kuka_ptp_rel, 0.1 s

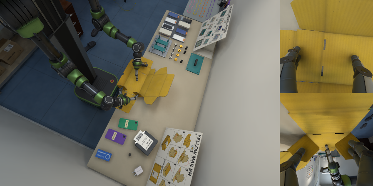R joints 15 2 84 59 -59 162, 527 -150 911, 1 75 -66, -100 -2 -5, 113, tips 0 -65 146, 12 64 147, -12 65 147. L joints -11 2 89 37 -71 89, 529 78 868, 28 2 -96, 0 -100 -2, 126, tips 0 76 146, 12 -74 147, -12 -74 146. Torso joints 748. Base. Camera 680 -490 1887, -7 36 -93, 92 39 8

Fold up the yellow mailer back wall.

R: PTP_REL {A1 0.21, A2 -0.15, A3 0.19, A4 -0.02, A5 0.00, A6 -0.33}
R: GRIP(114.1)
R: SET_thumb({thumb_x 0.0, thumb_y -1.3, thumb_z 0.1})
R: SET_index({index_x 0.0, index_y 1.6, index_z -0.3})
R: SET_middle({middle_x 0.0, middle_y 1.1, middle_z 0.2})
L: GRIP(117.7)
